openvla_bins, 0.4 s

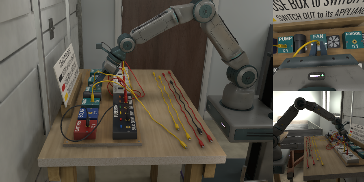R -179 -36 1230, -60 76 25, -8 -37 93, 11. Base. Camera 1266, 3 -93 -36

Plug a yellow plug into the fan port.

128 134 130 128 128 128 0 128 128 128
